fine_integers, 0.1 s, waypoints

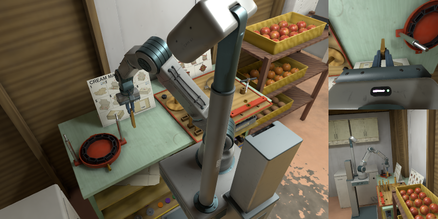R 518 193 183, -1 0 -100, 1 100 0, 11. Base. Camera -379 450 1005, 66 -33 -67, -49 -87 -5
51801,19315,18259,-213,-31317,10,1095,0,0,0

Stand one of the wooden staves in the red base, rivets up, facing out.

54817,33095,17873,-11722,-29034,-72,42,11,0,-4
